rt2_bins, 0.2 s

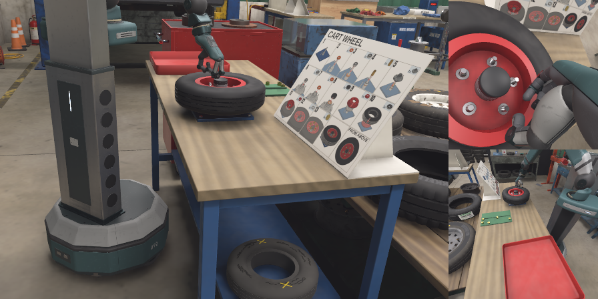R -27 -553 937, 2 27 -96, -13 -95 -27, 14, tips 17 26 106, 18 67 108, 6 43 74. Base. Camera -1222 -1315 1261, 80 46 -39, 51 -86 5

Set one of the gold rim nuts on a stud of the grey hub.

0 128 128 142 128 128 128 218 128 128 128 128 128 128 128 128 128 128 128 128
